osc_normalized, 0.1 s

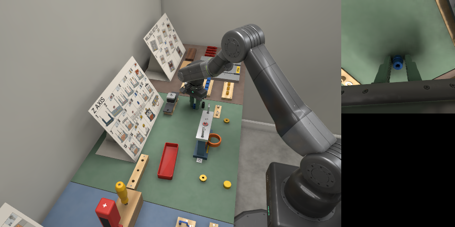R 524 -447 15, 0 0 -100, 86 -50 0, 26. Base. Camera 382 483 811, 21 -71 -67, -96 -27 -2

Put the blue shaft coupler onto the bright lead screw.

[0.000, 0.000, 0.000, 0.000, 0.000, 0.000, 1.00, 0.000, 0.000, 0.000]
